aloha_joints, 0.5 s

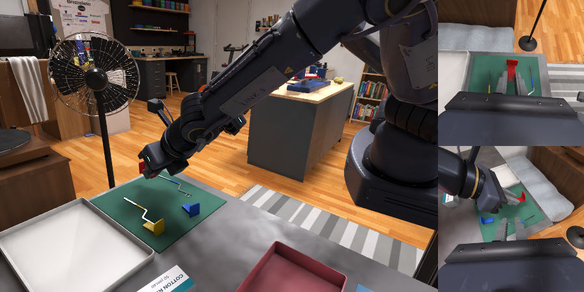R joints -41 72 13 69 -51 7 23, 491 384 117, 35 69 -63, 89 -45 0, 16. L joints 61 38 32 96 -4 9 -55, 551 475 63, 67 -10 -73, -16 -99 -1, 15. Torso joints 541. Camera 155 846 356, 47 -79 -39, -85 -52 4
[1.057, 0.667, 0.563, 1.676, -0.067, 0.165, -0.968, 0.14, -0.710, 1.262, 0.222, 1.196, -0.897, 0.128, 0.403, 0.14, 0.541]

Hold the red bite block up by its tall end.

[1.445, 0.617, 0.888, 1.843, -0.082, 0.330, -1.231, 0.00, -0.626, 1.395, 0.453, 1.025, -0.901, 0.261, 0.160, 0.14, 0.541]
